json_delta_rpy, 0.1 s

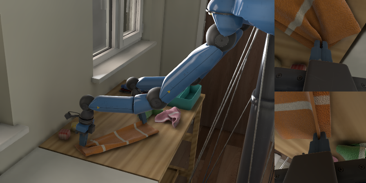R 476 -4 30, -30 -8 -95, 87 -42 -24, 3. L 635 353 32, 15 -2 -99, -10 99 -3, 4. Base. Camera -154 1469 875, 39 -84 -39, -90 -43 4

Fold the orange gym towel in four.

{"right": {"position": {"x": 0.0, "y": 0.3, "z": 0.3}, "grip": 0.00}, "left": {"position": {"x": 3.8, "y": -1.0, "z": 0.3}, "rotation": {"roll": 0.3, "pitch": -1.2, "yaw": -0.3}, "grip": 0.01}}
